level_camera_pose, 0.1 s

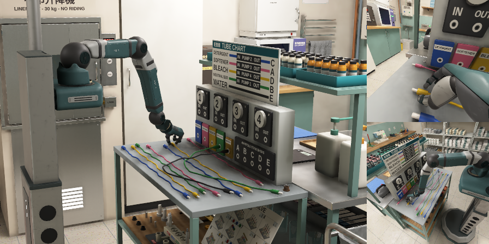R -51 689 2557, -16 84 52, 96 0 28, 10, tips 17 29 124, 19 64 125, 7 44 63. Camera 707, 0 22 98, 100 0 0
R487672889484584552596500528010t500500500i500500500m500500500

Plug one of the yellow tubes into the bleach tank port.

R488670889484584552596500528011t498499500i497502500m500498507
